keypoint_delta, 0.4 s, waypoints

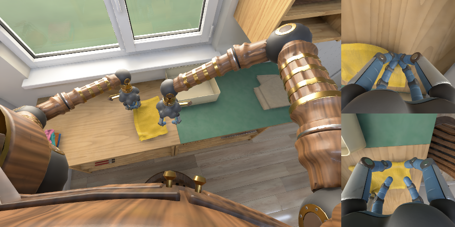R -13 813 402, -3 100 -1, -60 -2 -80, 55, tips 0 -37 179, 37 0 179, 0 38 179, -38 0 179. L -251 881 526, -3 100 -1, -93 -3 36, 2, tips 0 10 178, 10 1 178, 3 -11 176, -11 2 176. Base. Camera 1777, 0 88 47, 100 0 0

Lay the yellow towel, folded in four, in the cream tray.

R500500500497500496503500503t500499501i500500500m500500501r499500500 L511464495515501503505500503t500475482i465500472m496531477r531498477 B500500500
